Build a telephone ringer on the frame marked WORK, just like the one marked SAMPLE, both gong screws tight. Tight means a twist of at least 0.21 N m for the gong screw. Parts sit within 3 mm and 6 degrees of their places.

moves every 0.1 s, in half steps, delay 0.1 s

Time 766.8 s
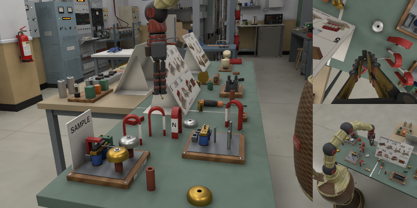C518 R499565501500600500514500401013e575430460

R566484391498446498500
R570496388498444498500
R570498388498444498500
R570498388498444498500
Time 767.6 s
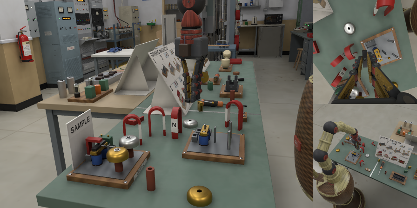C518 R526560455500600501582500443013e595414437

R529554453498460498500
R513552481498472498500
R505538495498484500500
R502518502
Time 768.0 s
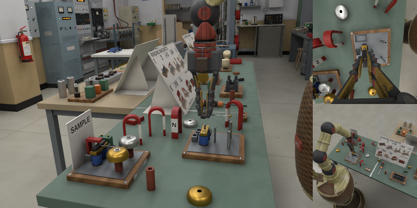C518 R533570444501600500595499468013e593416433

R506506501500498500500
Re518520498
hold
hold
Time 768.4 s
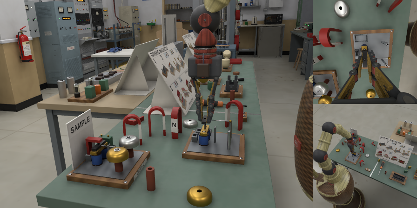C518 R533573444501600500596499471013e593418433

hold
hold
hold
hold
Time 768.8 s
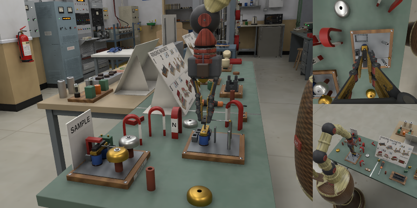C518 R533573444501600500596499471013e593418433

R503498505
R503498505e508510500
Re508510500
hold
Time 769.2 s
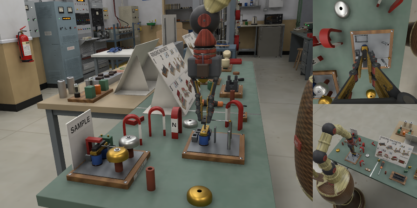C518 R533573444501600500596499471013e593419433

hold
hold
R502504502500500502500
R504508501
